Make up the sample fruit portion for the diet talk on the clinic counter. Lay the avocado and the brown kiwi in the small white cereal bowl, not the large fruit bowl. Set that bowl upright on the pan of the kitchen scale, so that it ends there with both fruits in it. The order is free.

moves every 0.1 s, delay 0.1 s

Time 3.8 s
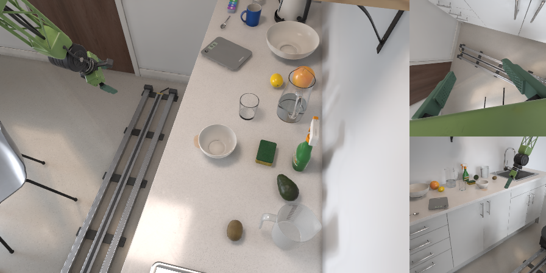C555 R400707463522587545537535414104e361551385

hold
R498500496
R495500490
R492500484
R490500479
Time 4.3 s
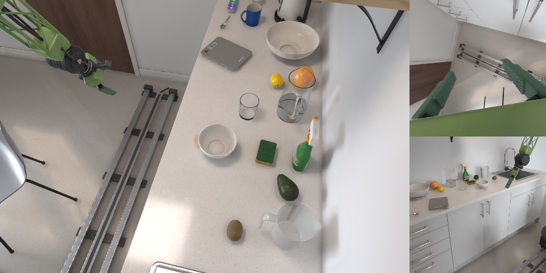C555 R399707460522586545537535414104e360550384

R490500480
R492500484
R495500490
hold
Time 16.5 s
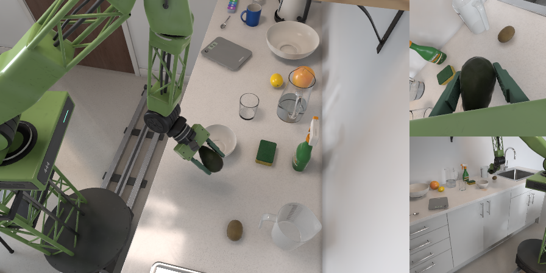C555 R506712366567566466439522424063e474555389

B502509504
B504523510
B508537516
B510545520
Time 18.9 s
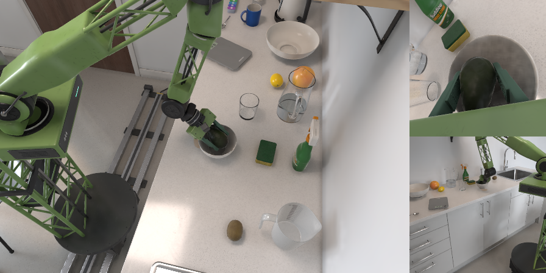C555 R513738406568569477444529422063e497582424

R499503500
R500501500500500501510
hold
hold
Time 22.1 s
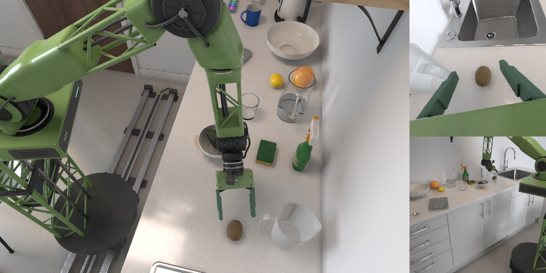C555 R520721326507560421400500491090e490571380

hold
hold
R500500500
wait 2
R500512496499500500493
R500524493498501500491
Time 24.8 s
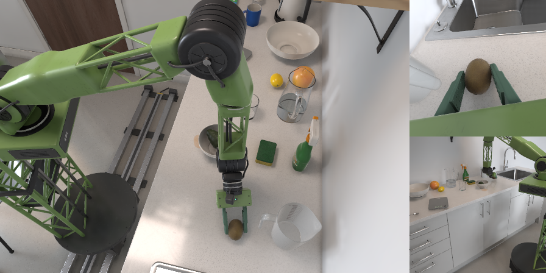C555 R520740318507557418400500492051e500591373

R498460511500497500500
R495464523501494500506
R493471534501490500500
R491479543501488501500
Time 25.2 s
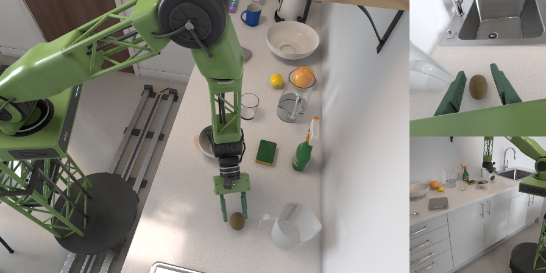C555 R519724326513558420401500485051e493575379

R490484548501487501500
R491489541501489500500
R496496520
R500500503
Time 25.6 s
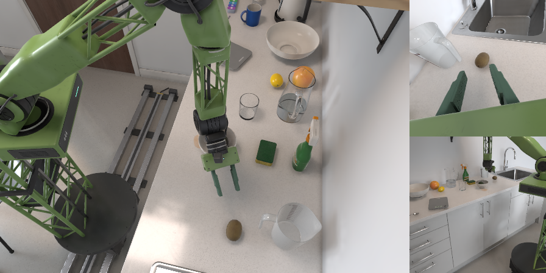C555 R515718344526559424405500468048e488566392

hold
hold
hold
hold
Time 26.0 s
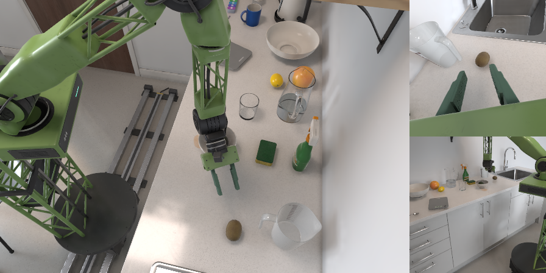C555 R515718344526559424405500468048e488566393

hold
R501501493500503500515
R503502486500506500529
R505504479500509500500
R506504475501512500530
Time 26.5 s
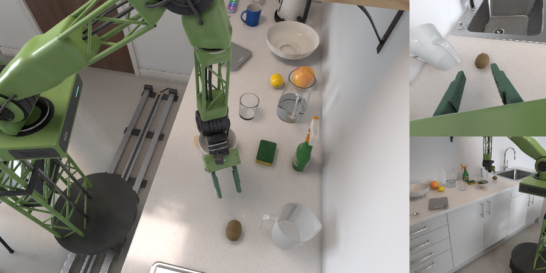C555 R516719341522559423404500473060e488566391

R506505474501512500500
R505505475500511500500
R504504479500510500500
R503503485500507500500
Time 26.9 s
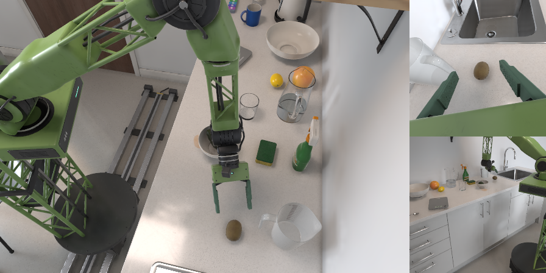C555 R518721330508560420401500490090e490570384

R502501493500503500500
R501500498
hold
hold
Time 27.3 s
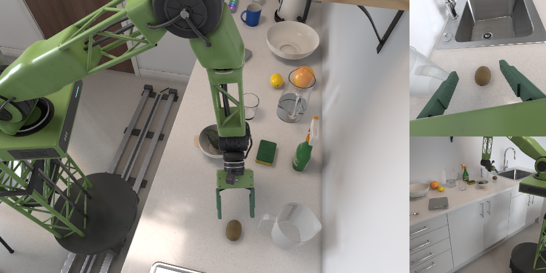C555 R519722326503560420400500496090e490571381

R500512496499500500493
R500524492498500500491
R501534489
R501536489498500500500
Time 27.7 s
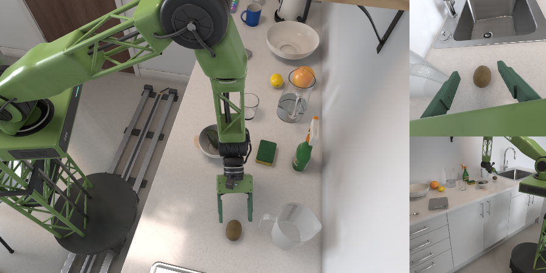C555 R519729323503559419400500496081e493576379

R500533490
R501528491
R500519493500499500500
R499513496
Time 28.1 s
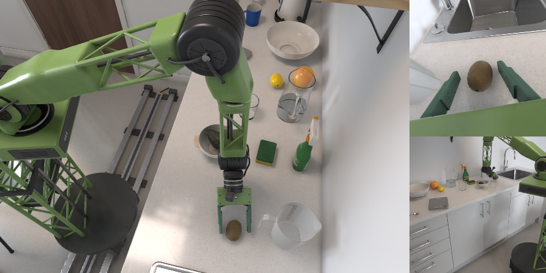C555 R519742319503557418400500496081e500590375

R500507498
hold
R500500500
R500500501500500500468
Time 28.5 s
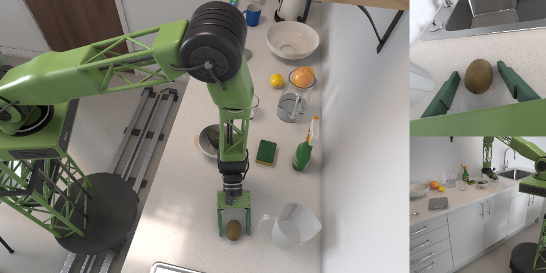C555 R519744318503557418400500496081e501594373

hold
R500500500
hold
hold
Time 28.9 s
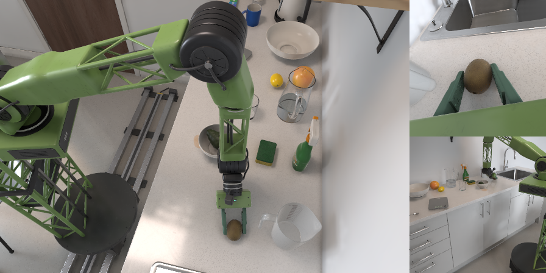C555 R519744318503557418400500496051e501594373

hold
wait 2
R500500500500500500496
hold
hold
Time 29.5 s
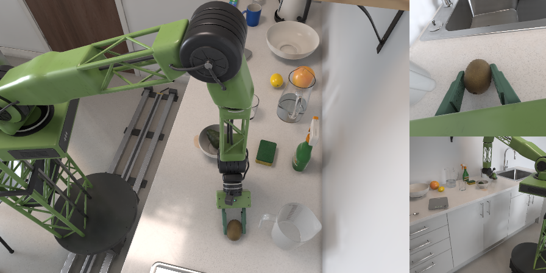C555 R519744318503557418400500496050e501594373

hold
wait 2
R500487500
R500473501
R499462505500499500500
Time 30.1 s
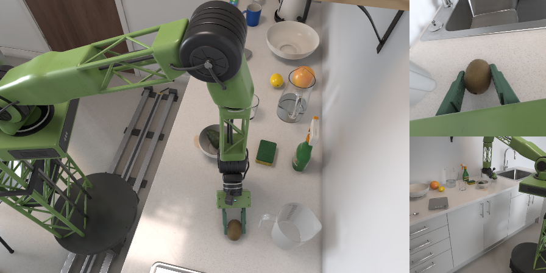C555 R520743318503557418400500496049e500592373

R498460511500497500500
R495464523501493500500
R492471534501490500500
R492478543501487500500
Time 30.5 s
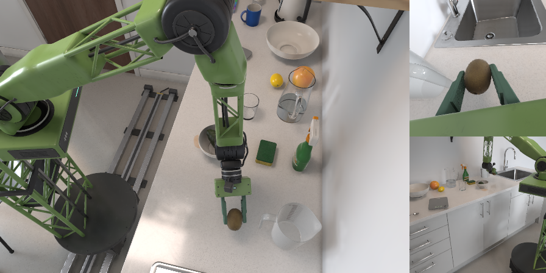C555 R518726324508558419401500490049e493576379

R491484548501486500500
R489487551501486501500
R489490552501485501500
R489493552502485501500
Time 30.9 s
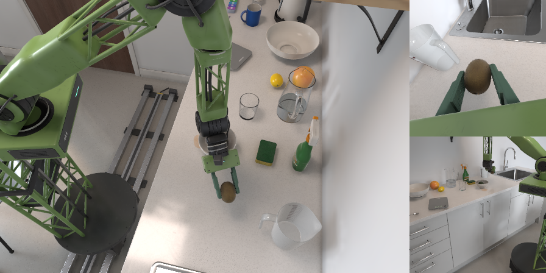C555 R514718344524559423405500470049e488566394

R489495552502485501500
R489496552501485501500
R489496553501485501500
R489498553502485501500
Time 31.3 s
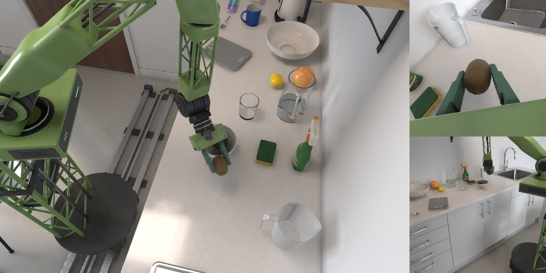C555 R509716367540561432414500449049e485562410

R488502553502485501500
R488506552501486501500
R489507549501487501500
R491506539501489501500
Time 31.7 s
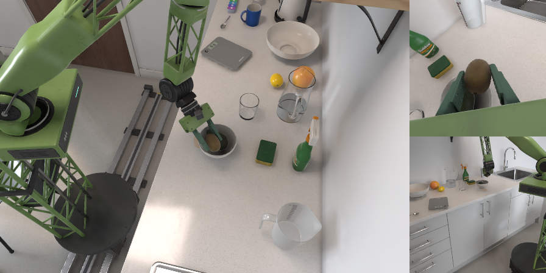C555 R504716390554563444428500431049e483562428

R493505526501492501500
R496503513
R499501505
hold
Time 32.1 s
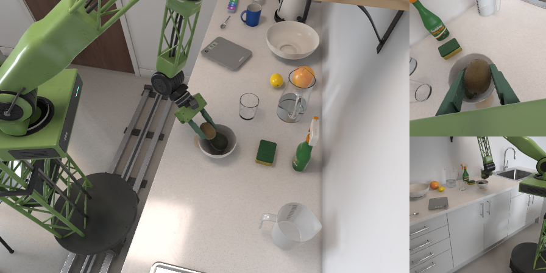C555 R501718403559564451437500423049e483564439

hold
R500507500501497501500
R500514501502494503500
R500520501503493503500
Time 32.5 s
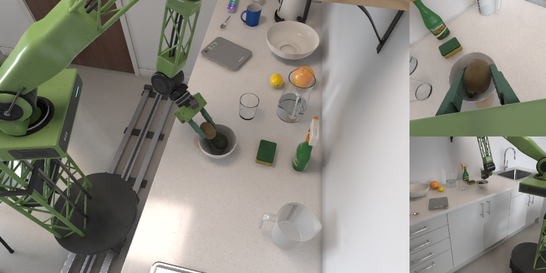C555 R501719403560565453438500422049e484565438

R500520502503494503500
R500518501502496502500
R500515500
R500511500
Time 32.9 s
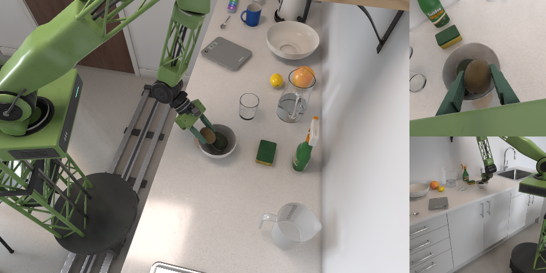C555 R501728404560569460445500417049e489572435

R499508500
R499504500
R500501500500500501509
hold
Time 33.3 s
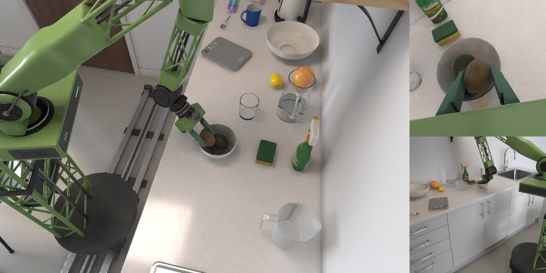C555 R501732404560569460445500417049e492576435

hold
hold
hold
hold
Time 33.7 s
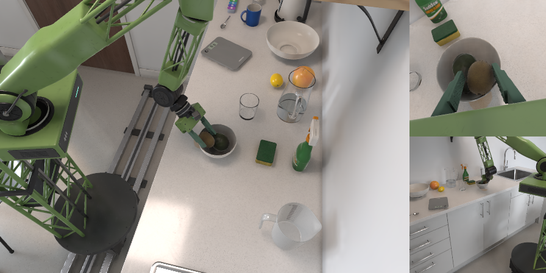C555 R501732404560570460445500417058e491576435

hold
hold
R501501501
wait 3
R499492501
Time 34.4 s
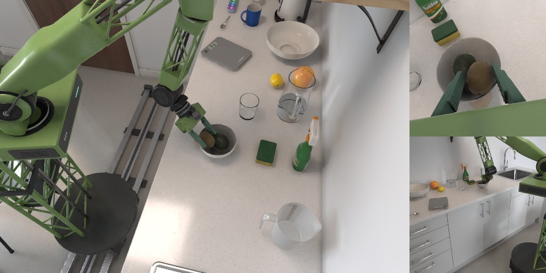C555 R501732404560570460445500417058e492576435

R498482502
R500472504499498500500
R505468506498496500497
R512471511497493500500
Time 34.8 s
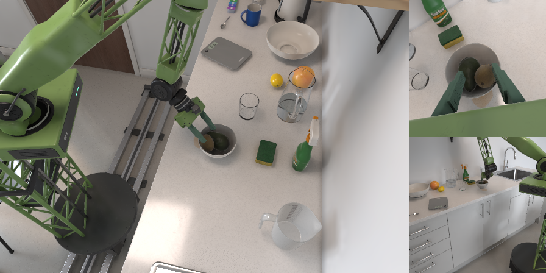C555 R501723405561569461447499415057e486568435

R517476518495489501497
R522485525493486502500
R524494529492486501500
R524504530492486501500
